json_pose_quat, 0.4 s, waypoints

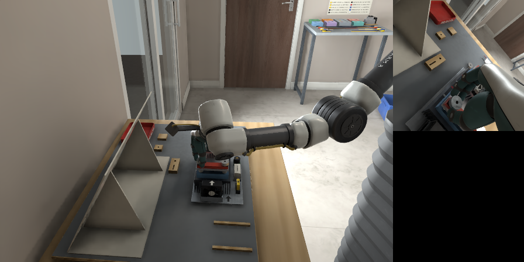R 575 -273 953, 0 0 -100, 3 -100 0, 19, tips 15 29 125, 24 62 125, 7 63 125, -10 40 66, -21 39 59. Base. Camera 703 396 1466, -15 -84 -52, -98 19 -2
{"arm": {"position": [0.575, -0.273, 0.953], "rotation": [0.001, -1.000, -0.015, 0.002], "gripper": 0.019, "thumb": [0.015, 0.029, 0.125], "index": [0.024, 0.062, 0.125], "middle": [0.007, 0.063, 0.125], "ring": [-0.010, 0.040, 0.066], "little": [-0.021, 0.039, 0.059]}, "base": [0.000, 0.000, 0.000]}

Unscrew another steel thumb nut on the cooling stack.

{"arm": {"position": [0.574, -0.272, 0.953], "rotation": [0.006, -0.954, -0.299, 0.002], "gripper": 0.001, "thumb": [0.016, 0.044, 0.121], "index": [0.022, 0.055, 0.123], "middle": [0.006, 0.057, 0.122], "ring": [-0.010, 0.040, 0.062], "little": [-0.020, 0.039, 0.055]}}
